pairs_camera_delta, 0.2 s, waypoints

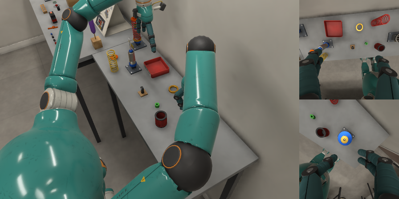R 144 31 778, 7 66 74, 93 22 -28, 50, tips 0 -38 146, 12 29 147, -12 29 147. L -10 -245 957, 7 66 75, 34 69 -64, 126, tips 0 75 145, 12 -74 147, -12 -74 147. Base. Camera 826, -7 -66 -75

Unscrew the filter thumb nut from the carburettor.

R: position x=-2 y=-3 z=+27 rotation rx=+1.6 ry=+15.9 rz=+17.9 grip=-7 thumb thumb_x=+0 thumb_y=+4 thumb_z=+0 index index_x=+0 index_y=-1 index_z=+0 middle middle_x=+0 middle_y=-1 middle_z=+0 | L: position x=+0 y=+0 z=+0 | base forward=+0 left=+0 turn_left=+0.0
